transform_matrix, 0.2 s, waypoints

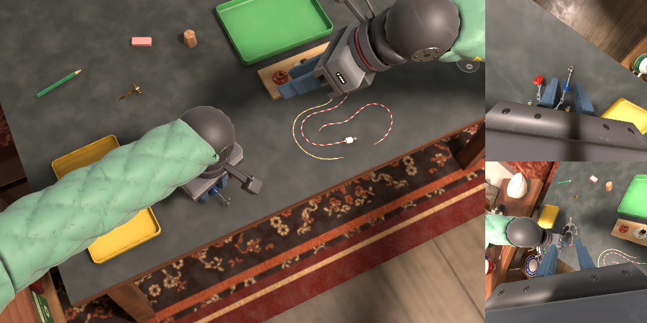R 737 55 243, 28 64 -71, 67 -66 -33, 35. L 703 203 17, 0 0 -100, -41 91 0, 32. Camera 337 276 964, 38 -14 -91, -33 -94 0
right matrix: 0.684 0.672 0.283 0.737 0.385 -0.662 0.643 0.055 0.620 -0.331 -0.712 0.243; gripper: 0.035
left matrix: -0.913 -0.407 -0.002 0.703 -0.407 0.913 -0.002 0.203 0.003 -0.002 -1.000 0.017; gripper: 0.032

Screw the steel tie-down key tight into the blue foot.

right matrix: 0.684 0.672 0.284 0.737 0.384 -0.662 0.644 0.055 0.620 -0.332 -0.711 0.243
left matrix: -0.913 -0.407 -0.003 0.702 -0.407 0.913 -0.001 0.203 0.003 0.000 -1.000 0.018
